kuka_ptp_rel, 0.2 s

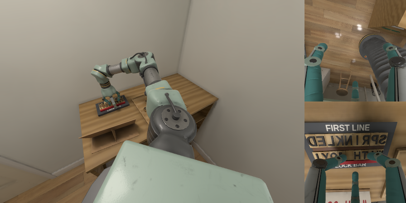R joints 98 67 -113 82 -113 94 -30, 459 -516 896, -8 -2 -100, -96 -25 8, 58, tips 0 -33 146, 37 21 146, -31 18 147. L joints 104 39 -83 115 -117 124 -55, 422 160 1089, 0 0 -100, 0 -100 0, 142, tips 0 82 147, 71 -41 147, -71 -41 147. Torso joints 372. Base. Head -74 43. Camera 48 -82 1412, 20 -70 -68, -96 -27 0

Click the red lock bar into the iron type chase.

R: PTP_REL {A1 0.34, A2 1.32, A3 0.60, A4 3.30, A5 -0.64, A6 -0.68, A7 2.46}
R: GRIP(69.7)
R: SET_thumb({thumb_x 0.0, thumb_y -6.2, thumb_z -1.0})
R: SET_index({index_x -9.6, index_y -5.0, index_z 1.0})
L: PTP_REL {A1 0.01, A2 0.02, A3 0.03, A4 0.07, A5 0.01, A6 0.01, A7 0.05}
